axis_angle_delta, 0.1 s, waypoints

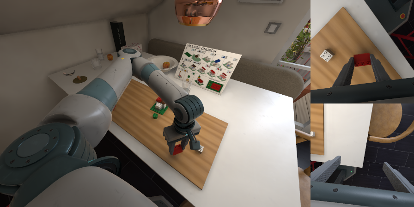R 420 -312 330, 0 0 -100, 0 -100 0, 128. L 368 126 65, 0 0 -100, -85 52 0, 47. Base. Head 38 43. Camera 119 50 575, 57 45 -69, 62 -78 0

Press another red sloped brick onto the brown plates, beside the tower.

right position: -0.1 0.1 0.1; rotation: -0.69 -0.72 0.04 0.1
left position: 5.5 5.6 4.3; rotation: 0.01 0.02 1.00 9.2; gripper: 3.7
base: -0.1 0.0 0.0
head: -0.9 0.0
